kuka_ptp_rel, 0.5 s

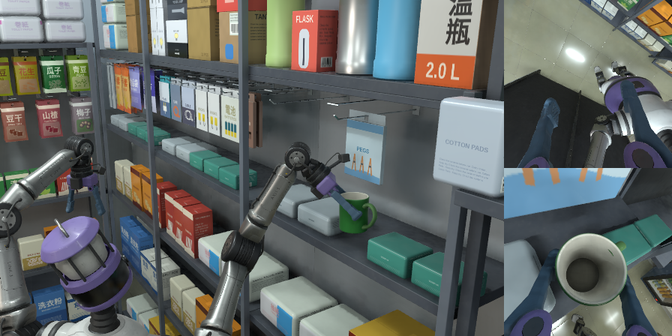R joints 126 3 34 55 -104 -102 -2, 345 -599 1608, 3 -74 -67, -100 -8 5, 85. L joints 166 19 -144 61 -26 115 -158, 409 259 1508, 0 0 -100, 0 -100 0, 100. Torso joints 325. Camera -915 -602 2073, 94 21 -27, 22 -98 0

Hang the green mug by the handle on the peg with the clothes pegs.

R: PTP_REL {A1 -1.74, A2 -3.33, A3 -6.86, A4 0.54, A5 -6.56, A6 7.01, A7 -10.46}
R: GRIP(75.4)
L: PTP_REL {A1 0.11, A2 0.06, A3 0.01, A4 0.35, A5 0.02, A6 -0.19, A7 0.14}
SET_torso({t1 1.1})
